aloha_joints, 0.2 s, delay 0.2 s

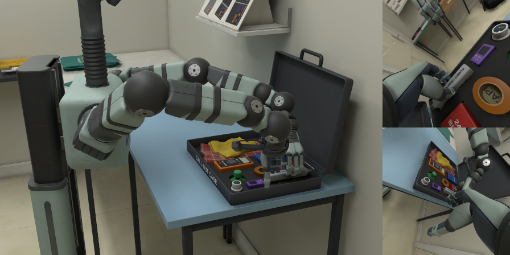R joints 148 45 18 92 17 -54 -99, 498 -279 937, 0 1 -100, 26 97 1, 75, tips 13 -5 104, 17 83 105, 3 83 106, -11 84 102. L joints 108 -12 26 41 -20 -51 -46, 595 -102 860, -5 0 -100, -17 99 1, 17, tips 12 -25 104, 18 -55 105, 4 -54 105, -10 -53 102. Torso joints 612. Base. Camera 256 -1296 1484, 5 93 -37, 100 -6 -2
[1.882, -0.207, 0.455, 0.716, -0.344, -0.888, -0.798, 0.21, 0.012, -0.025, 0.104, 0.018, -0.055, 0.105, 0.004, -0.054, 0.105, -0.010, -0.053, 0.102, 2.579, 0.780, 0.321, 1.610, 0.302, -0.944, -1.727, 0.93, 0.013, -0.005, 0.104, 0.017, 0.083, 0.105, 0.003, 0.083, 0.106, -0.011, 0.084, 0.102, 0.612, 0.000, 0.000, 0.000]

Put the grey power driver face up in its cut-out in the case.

[1.891, -0.200, 0.453, 0.748, -0.346, -0.846, -0.792, 0.03, 0.011, -0.040, 0.099, 0.017, -0.046, 0.102, 0.004, -0.050, 0.103, -0.010, -0.051, 0.101, 2.580, 0.780, 0.321, 1.611, 0.302, -0.944, -1.727, 0.93, 0.012, -0.005, 0.104, 0.017, 0.083, 0.105, 0.003, 0.083, 0.106, -0.011, 0.084, 0.102, 0.612, 0.000, 0.000, 0.000]
